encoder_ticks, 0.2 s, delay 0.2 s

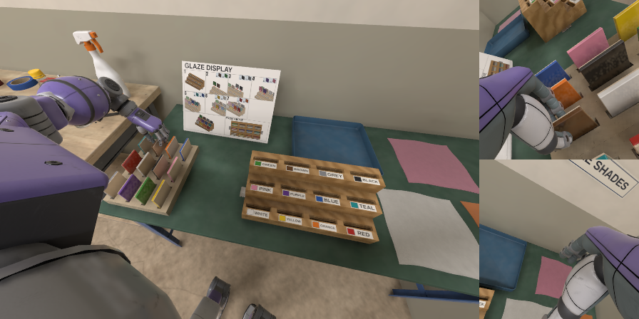R joints 132 52 -57 88 -102 108 -149, 502 -288 542, 0 0 -100, 100 0 0, 96, tips 15 -12 123, 21 106 124, 4 106 125, -13 107 122. L joints 65 73 -58 48 126 -83 -110, 384 541 76, 0 1 -100, -29 96 1, 15, tips 15 -31 124, 21 -61 126, 4 -60 125, -12 -61 122. Torso joints 464. Base. Head 28 52. Camera 137 35 545, 54 29 -79, 47 -88 0
3547,2636,1396,3050,890,3279,358,96,15,-12,123,21,106,124,4,106,125,-13,107,122,2792,2883,1390,2591,3477,1106,791,15,15,-31,124,21,-61,126,4,-60,125,-12,-61,122,464,0,0,2048,2366,2640

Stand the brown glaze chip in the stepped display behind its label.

3547,2636,1396,3050,890,3279,358,96,15,-12,123,21,106,124,4,106,125,-13,107,122,2792,2883,1390,2591,3477,1106,791,0,15,-37,124,21,-52,126,4,-52,126,-12,-53,122,464,0,0,2048,2364,2640
